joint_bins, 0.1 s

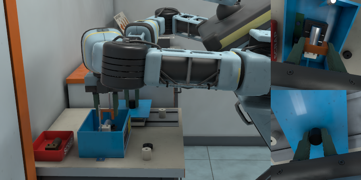R joints 134 47 -107 120 -86 79 -18, 443 -196 856, 0 1 -100, 100 -1 0, 23. L joints 129 19 -93 96 98 -84 -13, 496 27 901, -1 -7 -100, -100 0 1, 43. Torso joints 342. Base. Camera 291 1144 1290, 10 -96 -27, -100 -9 -4

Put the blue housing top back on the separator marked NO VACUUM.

128 128 128 128 128 128 128 0 125 129 126 128 126 132 127 77 128 128 128 128
